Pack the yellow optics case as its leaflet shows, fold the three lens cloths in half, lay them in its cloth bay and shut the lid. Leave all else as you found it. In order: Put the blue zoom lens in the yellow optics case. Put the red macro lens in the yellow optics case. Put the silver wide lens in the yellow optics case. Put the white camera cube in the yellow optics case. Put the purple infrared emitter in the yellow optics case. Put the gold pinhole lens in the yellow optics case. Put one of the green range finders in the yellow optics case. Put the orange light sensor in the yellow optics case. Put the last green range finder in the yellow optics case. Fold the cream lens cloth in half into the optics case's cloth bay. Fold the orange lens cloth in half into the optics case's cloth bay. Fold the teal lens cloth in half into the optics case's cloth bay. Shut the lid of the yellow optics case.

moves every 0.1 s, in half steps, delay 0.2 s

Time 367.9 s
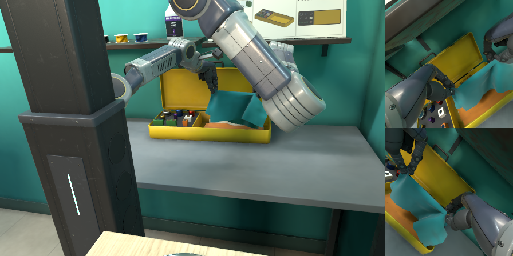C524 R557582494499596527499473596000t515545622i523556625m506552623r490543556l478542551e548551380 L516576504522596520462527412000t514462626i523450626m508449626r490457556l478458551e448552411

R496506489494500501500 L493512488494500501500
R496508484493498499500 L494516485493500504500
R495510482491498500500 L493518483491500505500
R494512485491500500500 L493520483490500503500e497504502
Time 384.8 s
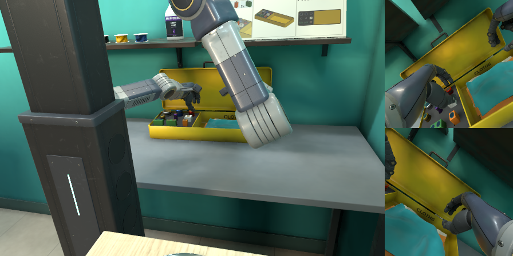C524 R547591509502580560510441580019t515530624i523564626m507564625r490540566l478539559e533561381 L496593512523587543472549417030t515476624i524431626m506431625r490460566l479461559e422566411

R460458518520506495500 L438488463508500498500t500501500m500499500e462472436
R457458522520506495500 L437492464506502499500t500502500i500499500m500499500e472462429
R455460523520506495500 L437492464506502499500m500499500e479454429
R456458524520506495500 L437490464508500498500i500498500m500499500e482448432
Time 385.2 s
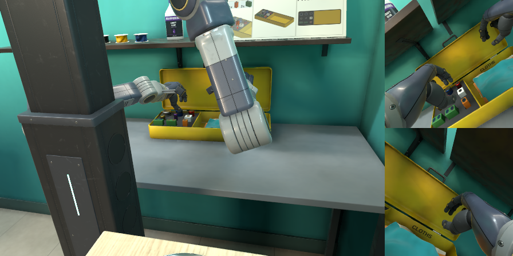C524 R539581513509569572511428568020t515529624i523564626m507564625r490540566l478539559e524564381 L483589505526583549472555421032t515477624i524429626m506429625r490460566l479461559e409563401

R456458524519506494500 L437492464508500498500m500499500e469454444
R458458523519506494500 L438494463506502499500t501501500m500499500e434468468
R460460527519506496500 L438492463505502497500m500499500e394482495
R461464533516504496500 L439490465507500496500t500502500i500499500m500499500e374484513
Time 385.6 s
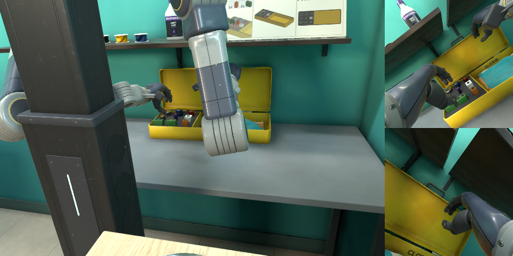C524 R530572519515557581511418556020t515529624i523564626m507564625r490540566l478539559e514568386 L469587497528580553472560425035t514478624i524428626m506428625r490460566l479461559e403553387

R465468540511502496500 L439490468510500497500t500501500m500499500e377476521
R470470544508502498500 L440490467508500498500t500501500m500499500e387466524
R477474540506502499500 L447490470506500499500e410462523
R483480535504500500500 L457492476506500499500e430464518
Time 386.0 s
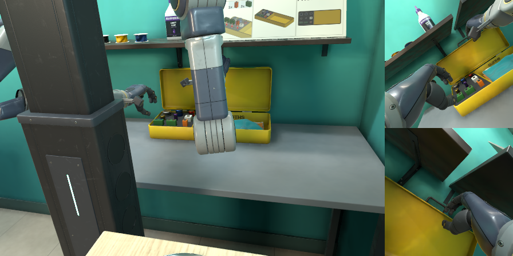C524 R522563526520546586510411545020t515529624i523564626m507564625r490540566l478539559e510571393 L456585490531576557472564429038t515480624i524427626m506427625r490460566l479461559e377548389

R487486526503500501500 L470494483503500498500e453474515
R490490515 L482496487502500499500e473482508
R496494505502500499500 L491498491e488492502
Le497498499
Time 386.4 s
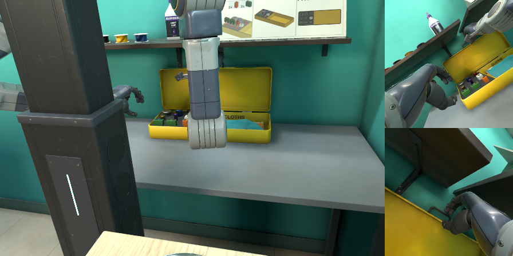C524 R517559535521543588510410542020t515529624i523564626m507564625r490540566l478539559e506573402 L446583485533573560473568432039t515480624i524426626m506426625r490460566l479461559e361541393

hold
hold
hold
hold
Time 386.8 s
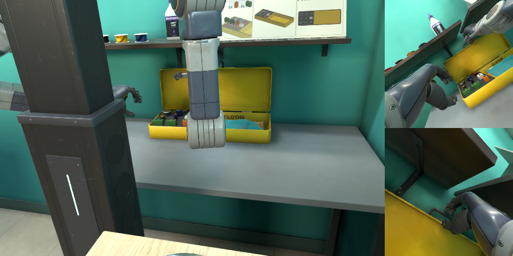C524 R517558536521543588510410542020t515529624i523564626m507564625r490540566l478539559e506573403 L445583484533573560473568432039t515480624i524426626m506426625r490460566l479461559e359539394

R502500499 L502500499
R503500498
L502500499
hold
hold
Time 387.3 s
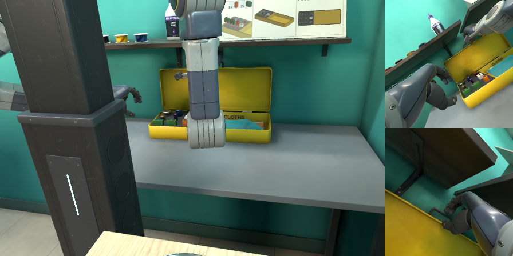C524 R517558536521543588510410542020t515529624i523564626m507564625r490540566l478539559e506573403 L445583484532573560473568432039t515480624i524426626m506426625r490460566l479461559e360540394

hold
R500498500
R499498503t500501500i500498500
R501496506m500499500
R502496508m499500500
R502496508t500505499i500497499m499497499r500500499
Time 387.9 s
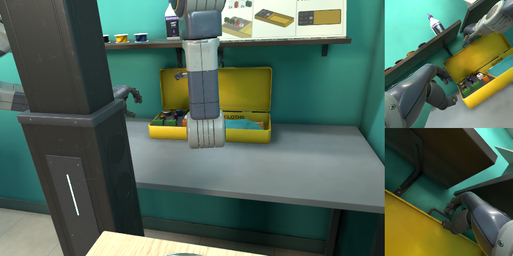C524 R517558536521543588509410542019t515530624i523564626m507564625r490540566l478539559e506573403 L445583484532573560473568432039t515480624i524426626m506426625r490460566l479461559e360540394

R502496508t500502500i500499500m500498500r500501500
R503496510t500504499i500498499
R503498510t500499500i500501500r500500501
R502498508
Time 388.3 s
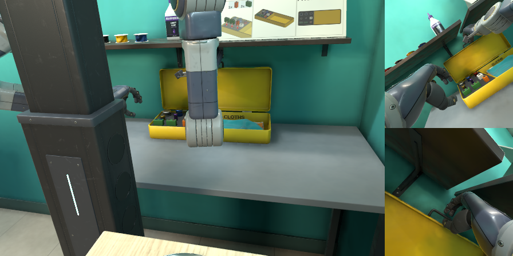C524 R518557538521543588510410542013t515533624i523561625m506562625r490540566l478539559e505573406 L445583484532573560473568432039t515480624i524426626m506426625r490460566l479461559e360540394

R502498508
R503500510
R503500510
R502500508
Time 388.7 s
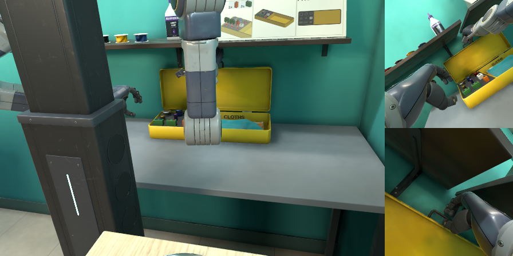C524 R518557540521543588510410542014t515532624i523561625m506561625r490540566l478539559e504573408 L445583484532573560473568432039t515480624i524426626m506426625r490460566l479461559e360540394

R502500508
R500500509
R501498506
R501498502
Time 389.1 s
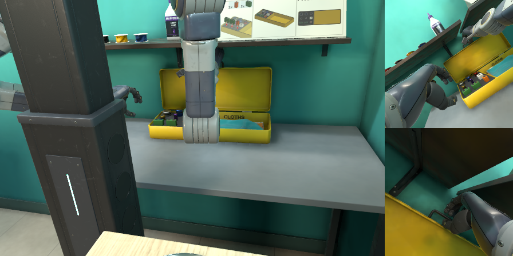C524 R519557543521543588510410542015t515532624i523562625m506561625r490540566l478539559e503573411 L445583484532573560473568432039t515480624i524426626m506426625r490460566l479461559e360540394

hold
hold
R500500500
R501500502t500503500i500496500m500496500
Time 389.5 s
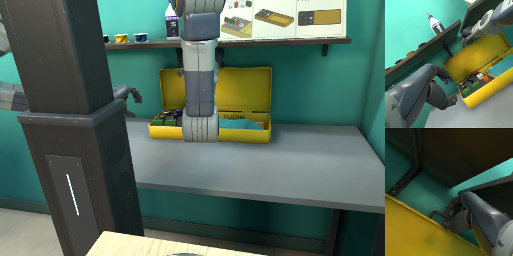C524 R519557544521543588510410542015t515532624i523562625m506561625r490540566l478539559e503573412 L445583484532573560473568432039t515480624i524426626m506426625r490460566l479461559e360540394

R501502502t500504500i500495500m500495500
R501502502i500495500m500495500
Rt500503500i500495500m500495500
R502500499t500503500i500494500m500495500
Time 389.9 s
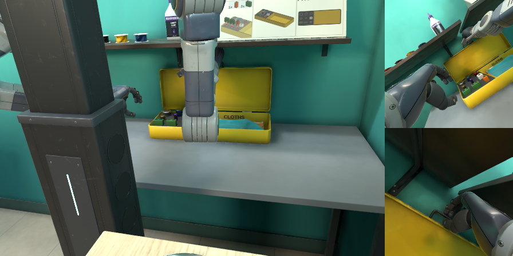C524 R519558545521543588509410542008t515535624i523558626m506558625r490540566l478539559e503573412 L445583484532573560473568432039t515480624i524426626m506426625r490460566l479461559e360540394

Rt500502499i500498499m500498499
Rt501509497i499495497m499496497r500500498l500501499
Rt502517494i498492496m499493495r500500497l501500497
Rt502518493i498490496m499491495r500500497l501501497
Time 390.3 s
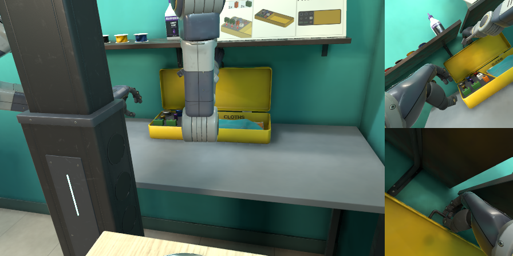C524 R519558545521542588510409541005t515536624i524555626m507555626r490540566l478539559e503573413 L445583484532573560473568432039t515480624i524426626m506426625r490460566l479461559e360540394

Rr500500497
R499500494m499491496r500500497l501501498
R499500489i497490496r500500497l500500498
R496498481498500501500r500500497l500500498
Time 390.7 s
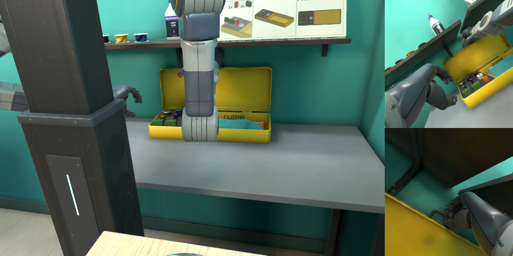C524 R519558545521543588509410542002t516538623i524555625m506555625r490540562l479540556e503573413 L445583484532573560473568432039t515480624i524426626m506426625r490460566l479461559e360540394

R495498475
R494498469i498489496m500490495r500501497l500501498
R493500463
R492502461
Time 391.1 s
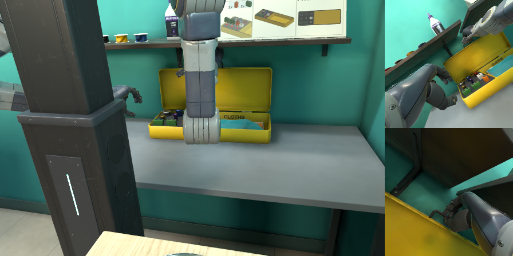C524 R518557541521543588510410542002t515539623i523556625m505555625r490540559l479540554e503573409 L445583484532573560473568432039t515480624i524426626m506426625r490460566l479461559e360540394

R493504463t501515494r500501499l500501499
R493506463498498501500
R493506463t501511496i498491496m500492496r499501499
R493508463t500505499i499494498m500495498r499501500
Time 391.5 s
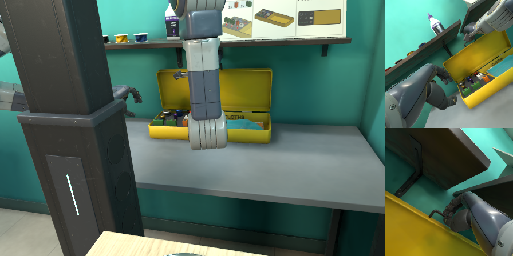C524 R516558532520543588510410542001t515539623i524555625m506555625r490541557l478542552e507573401 L445583484533573560473568432039t515480624i524426626m506426625r490460566l479461559e360540394

R494510464t500501500i499496499m500497499r500500502l501499502
R492512465
R492514465498500501500t500503499r500499503l501499503
R492516465l500499502
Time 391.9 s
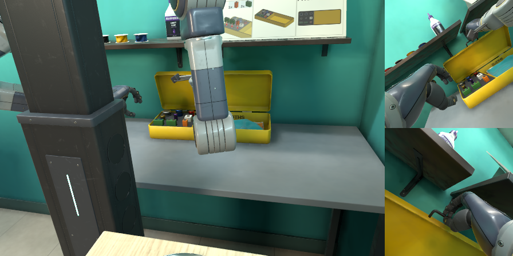C524 R515559524520544588510410543002t515538624i524555626m507555625r490542558l479541553e510571393 L445583484533573560473568432039t515480624i524426626m506426625r490460566l479461559e360540394

R493518467r500500502
R493518467497500499500
R494518469496500500500
R495518475497500502500i499496498
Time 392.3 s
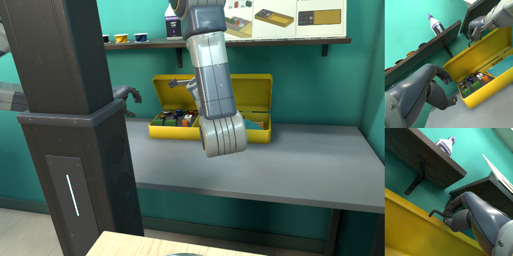C524 R513562517520544587510410543002t515538624i524555626m507555625r490541561l479540555e514568385 L445583484533573560473568432039t515480624i524426626m506426625r490460566l479461559e360540394

R495516480497500502500l500500501
R497514486
R500510491t500504499
Re508498498
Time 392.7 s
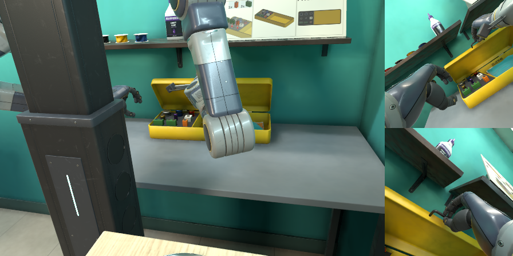C524 R511565511519547586511412545002t515538624i523554625m507554625r490541561l478540555e516565379 L445583484533573560473568432039t515480624i524426626m506426625r490460566l479461559e360540394

R501504502
hold
hold
R501506502498502501500
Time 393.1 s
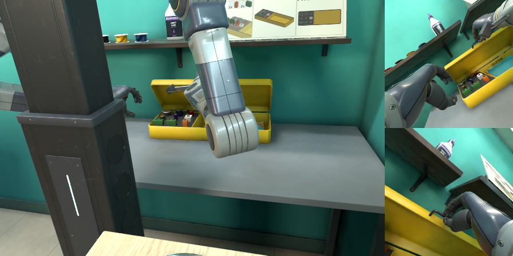C524 R511565510519547586511412546002t515537624i523554625m507554625r490541561l478540556e518565378 L445583484533573560473568432039t515480624i524426626m506426625r490460566l479461559e360540394

R500510500
R500514496496500500500
R499518494
R498522492496500500500
